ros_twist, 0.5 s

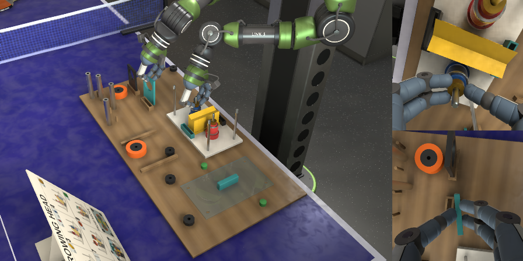R 443 -114 110, 6 -28 -96, -98 -20 0, 2, tips 0 -9 144, 12 11 146, -12 11 146. L 365 56 75, -2 0 -100, 96 27 -2, 13, tips 0 16 129, 12 -15 130, -12 -15 130. Base. Camera 948 938 901, -42 -62 -66, -84 54 2

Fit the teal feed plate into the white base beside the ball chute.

right_twist: {linear: {x: 0.000, y: 0.000, z: 0.000}, angular: {x: 0.00, y: 0.00, z: 0.00}}
right_gripper: {position: 0.000}
right_thumb: {thumb_x: 0.000, thumb_y: 0.000, thumb_z: 0.000}
right_index: {index_x: 0.000, index_y: 0.000, index_z: 0.000}
right_middle: {middle_x: 0.000, middle_y: 0.000, middle_z: 0.000}
left_twist: {linear: {x: 0.000, y: 0.000, z: -0.003}, angular: {x: 0.00, y: 0.00, z: 0.00}}
left_gripper: {position: 0.009}
left_thumb: {thumb_x: 0.000, thumb_y: -0.001, thumb_z: -0.001}
left_index: {index_x: 0.000, index_y: 0.001, index_z: -0.001}
left_middle: {middle_x: 0.000, middle_y: -0.002, middle_z: 0.001}
cmd_vel: {linear: {x: 0.000, y: 0.000}, angular: {z: 0.000}}
